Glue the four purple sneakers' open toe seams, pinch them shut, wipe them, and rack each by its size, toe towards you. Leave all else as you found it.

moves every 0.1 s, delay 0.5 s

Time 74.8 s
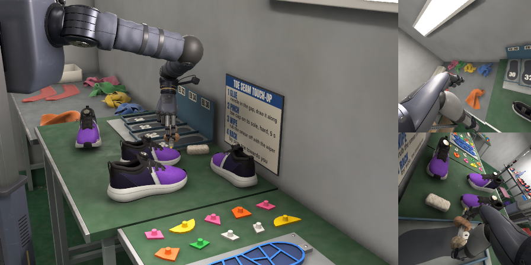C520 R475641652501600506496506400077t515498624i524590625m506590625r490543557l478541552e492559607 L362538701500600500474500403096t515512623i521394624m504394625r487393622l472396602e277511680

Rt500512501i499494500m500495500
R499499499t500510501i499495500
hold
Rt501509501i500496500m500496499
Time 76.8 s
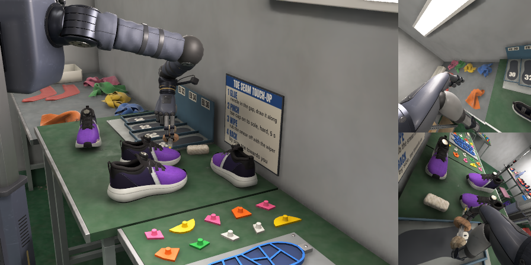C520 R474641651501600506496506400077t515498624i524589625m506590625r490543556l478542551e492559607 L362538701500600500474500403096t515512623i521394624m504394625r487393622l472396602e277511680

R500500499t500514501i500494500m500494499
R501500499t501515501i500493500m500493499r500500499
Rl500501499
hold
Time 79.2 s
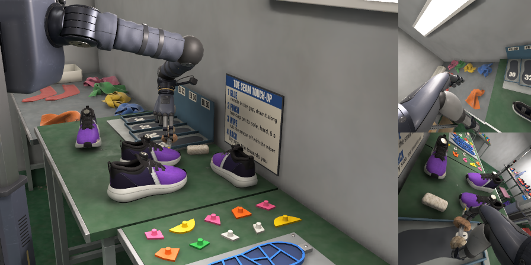C520 R473641651501600506496506400076t515498624i524589625m506590626r490543556l478542551e492559607 L362538701500600500475500403096t515512623i521394624m504394625r487393622l472396602e277511680

Rt500508501l500499501
Ri500497501
R504499499t500507501r500500501l501499501
R511498498i500497500
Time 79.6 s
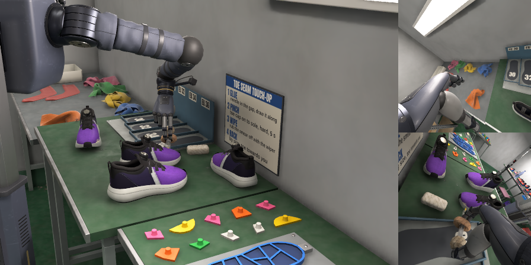C520 R472642651501600506496506400077t515498624i524589625m506590626r490543556l478542551e492559607 L362538701500600500474500403096t515512623i521394624m504394625r487393622l472396602e277511680

R513498497
R510499498
R505499499
R502499500
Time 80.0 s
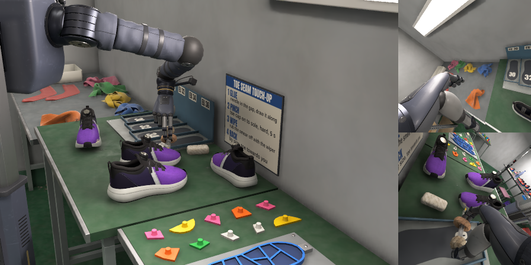C520 R472642650501600506496506400077t515498624i524590626m506590626r490543557l478541552e492559607 L362538701500600500474500403096t515512623i521394624m504394625r487393622l472396602e277511680

hold
hold
hold
R501500498t500511500i500495500m500495499e501496500
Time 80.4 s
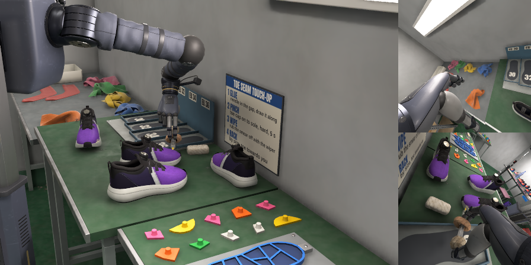C520 R477641650501600506496506400077t515498625i524589625m506590626r490543558l479541553e493558605 L362538701500600500474500403096t515512623i521394624m504394625r487393622l472396602e277511680

R502500497t500514501i499493500m500494499
Rt500514501m500493499r500500499l500501499
R501500499t500515501r500500498
hold
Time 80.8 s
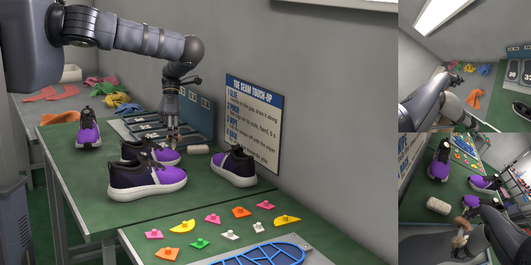C520 R477641650501600506496506400077t515498625i524590625m506590626r490543558l479541553e493558605 L362538701500600500475500403096t515512623i521394624m504394625r487393622l472396602e277511680

hold
Rt500513501m500494500l500500499
Rt500511501i500494501m500495500r499501499
Rt500510501i500495501m500496500
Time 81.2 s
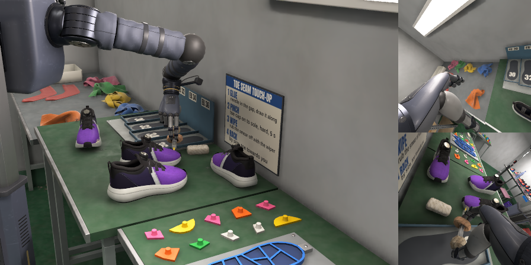C520 R478641649501600506496506400076t515499624i524589625m506590625r490542558l479541552e493557605 L362538701500600500474500403096t515512623i521394624m504394625r487393622l472396602e277511680

Rt500509501
Ri500496500l500500501
Rt500508501r500500501
Rm500496500r500499501l501500501
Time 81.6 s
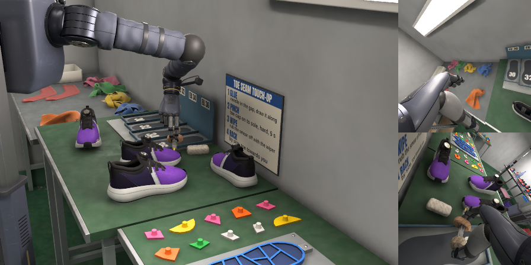C520 R478641649501600506496506400076t515499624i524589625m506590625r490542556l478542551e493557604 L362538701500600500474500403096t515512623i521394624m504394625r487393622l472396602e277511680

Rr500499501
Rm500497500r500499501l501500501
Rt501509501m500496500r500500501
R500499499t501514501i499494500m500494499
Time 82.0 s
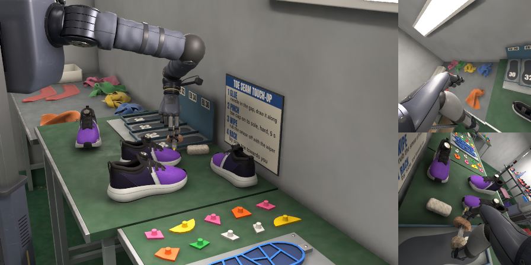C520 R478641649501600506496506400076t515498624i524589626m506590626r489543556l478542551e493557605 L362538701500600500475500403096t515512623i521394624m504394625r487393622l472396602e277511680

R501499498t501515501i499493500m500493499r500501499l500500499
hold
R500500499
Rr500500499
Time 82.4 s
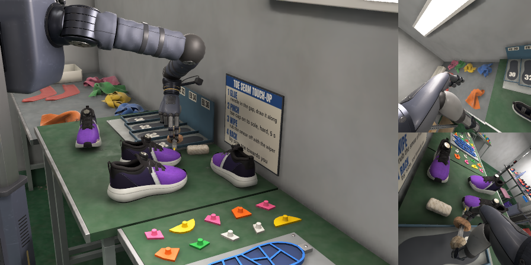C520 R478641649501600506496506400076t515498624i524589625m506590626r490542557l478541552e493557605 L362538701500600500475500403096t515512623i521394624m504394625r487393622l472396602e277511680

hold
hold
Rt500511501i500495500m500496500
Rt500509501i500496500m500497500
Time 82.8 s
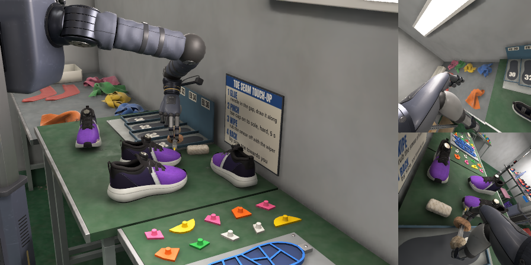C520 R478641648501600506496506400076t515498624i524589625m506589625r490543557l478541551e493557604 L362538701500600500474500403096t515512623i521394624m504394625r487393622l472396602e277511680

R500499501t500508501i500497500
R500498503t500507501m500497500r500500501l501500501
R500497508t500506501m500498500r500499502
R500495512i500497500l501499502
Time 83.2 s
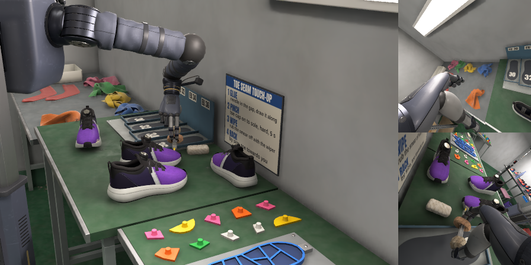C520 R478641648501600506496506400075t515499624i524589625m506589625r490543556l478541551e494557604 L362538701500600500475500403096t515512623i521394624m504394625r487393622l472396602e277511680

R500496509t500506500r500499502
Rt500505500i500498500l500499502
R500500500r500500502
hold
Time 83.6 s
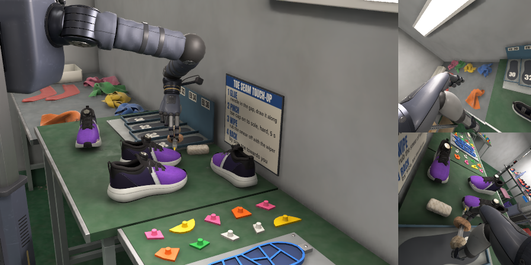C520 R478641649501600506496506400076t515498624i524589625m506590626r490543557l478541552e493557604 L362538701500600500474500403096t515512623i521394624m504394625r487393622l472396602e277511680

Rl501500501
hold
R499498501
R499495501r500499501
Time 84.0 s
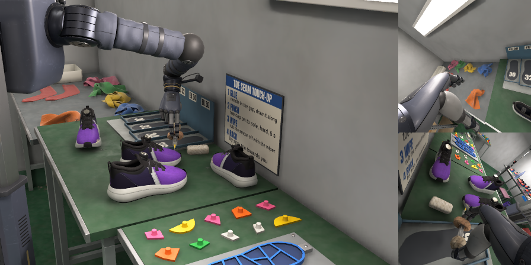C520 R478639652501600506496506400077t515498624i524589625m506590626r490542559l478540554e492557607 L362538701500600500474500403096t515512623i521394624m504394625r487393622l472396602e277511680

R498490501
R495484499
R490478496
R485474491
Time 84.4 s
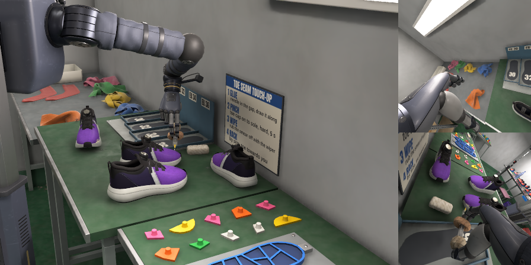C520 R478639652501600506496506400077t515498624i524589625m506590626r490542560l479540555e492557607 L362538701500600500474500403096t515512623i521394624m504394625r487393622l472396602e277511680

R480471485
R476470481
R474471478
R475472474
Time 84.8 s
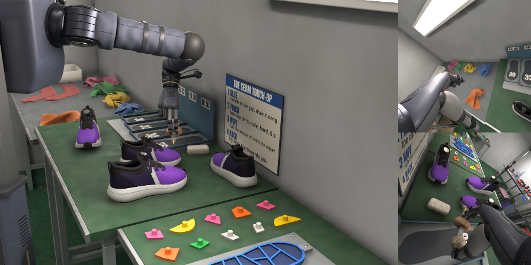C520 R477634652501600506496506400077t515498624i524589625m506590626r490541561l479540555e493556606 L362538701500600500474500403096t515512623i521394624m504394625r487393622l472396602e277511680

R477474474
R482478476e504489488
R487484479
R491489484
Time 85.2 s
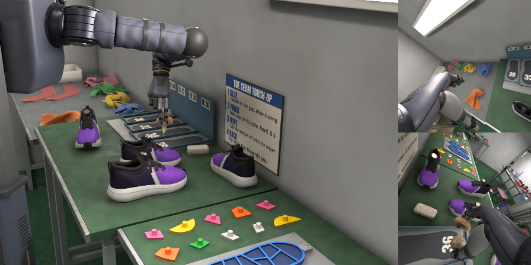C520 R468622646501600507496507400077t515498624i524589625m506590626r490541561l479540555e496552601 L362538701500600500474500403096t515512623i521394624m504394625r487393622l472396602e277511680

R495494490
R498497496
hold
R500500501
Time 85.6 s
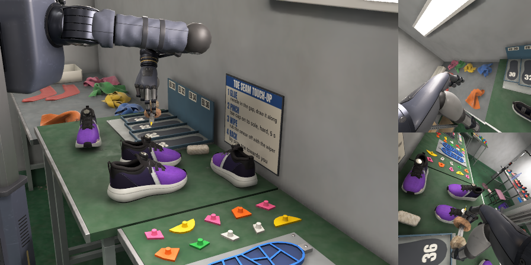C520 R459611635502600507496507400077t515498624i524589625m506590626r490541561l479540555e498547595 L362538701500600500474500403096t515512623i521394624m504394625r487393622l472396602e277511680

hold
B500500497
B500500485
B500500468
